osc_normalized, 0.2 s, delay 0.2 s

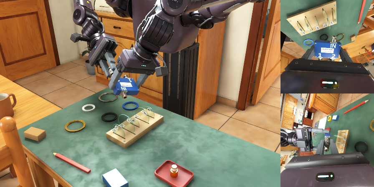R 528 148 185, 38 82 -42, 28 -54 -79, 19. L 532 210 153, 14 -51 -85, 91 -27 31, 80. Camera 1025 718 486, -66 -60 -46, -66 75 -3

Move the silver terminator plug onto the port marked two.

[-0.005, 0.002, -0.006, 0.000, 0.000, 0.000, 1.00, 0.000, 0.000, 0.000, 0.000, 0.000, 0.000, -0.27]
